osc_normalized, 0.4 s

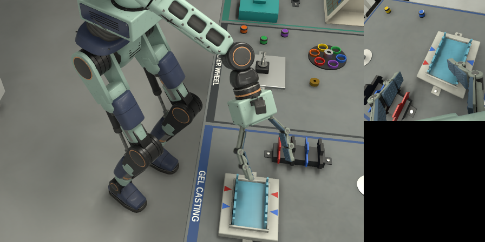R 659 -273 885, 55 -27 -79, -44 -90 0, 108. Base. Camera 914 -1009 1850, -39 56 -73, 82 57 0

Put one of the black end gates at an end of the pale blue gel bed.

[0.002, 0.241, -0.005, -0.005, 0.007, 0.454, -0.56, 0.000, 0.000, 0.000]
